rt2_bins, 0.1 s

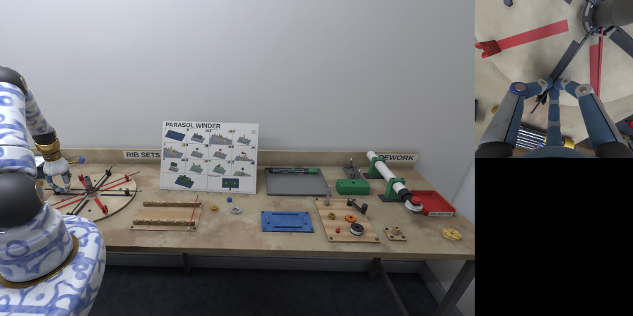R 518 275 42, 2 3 -100, -100 -2 -2, 0, tips 0 -10 146, 5 4 146, -6 4 145. Base. Camera -345 -481 681, 87 4 -49, 4 -100 -1

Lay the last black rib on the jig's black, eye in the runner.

0 128 128 128 128 128 128 243 128 128 128 128 128 128 128 128 128 128 128 128
